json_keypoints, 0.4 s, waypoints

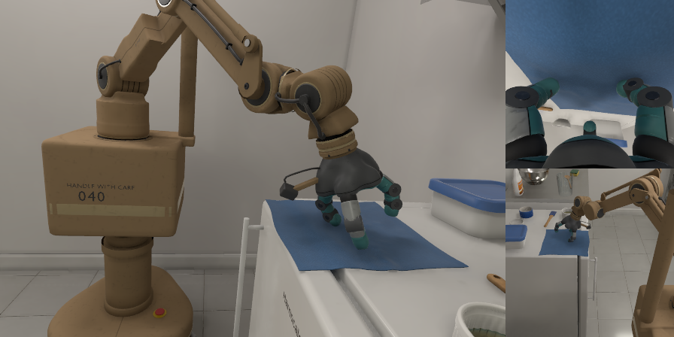R 591 517 883, 9 42 -90, -88 45 13, 88, tips 0 -56 120, 44 25 119, -49 28 120. Camera 1009 257 1070, -95 16 -25, 15 99 9
{"arm": {"points": [580.1, 466.2, 991.7, 638.4, 492.4, 876.6, 543.2, 541.3, 890.1], "thumb": [0.0, -55.9, 119.7], "index": [44.1, 25.5, 118.8], "middle": [-48.7, 28.1, 119.6]}}

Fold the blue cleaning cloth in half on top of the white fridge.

{"arm": {"points": [580.8, 440.3, 996.2, 643.8, 464.5, 881.2, 540.7, 517.1, 894.8], "thumb": [0.0, -56.1, 119.7], "index": [55.3, 31.6, 119.9], "middle": [-49.1, 28.1, 119.6]}}
